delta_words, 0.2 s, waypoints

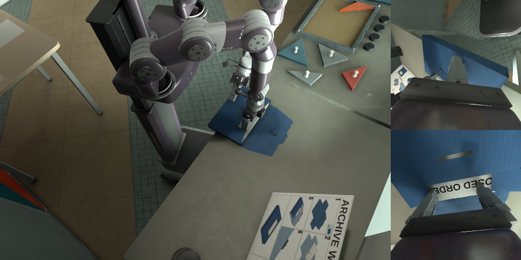R 141 994 592, -3 100 3, 60 0 80, 93. L 68 980 710, -38 77 -51, 46 64 62, 0. Base. Camera 1029, -9 87 49, 99 11 0

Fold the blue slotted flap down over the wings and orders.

R left 6 down 7 near 1 tipleft 1 open 1 L down 3 tipaway 1 open 1 B500500500
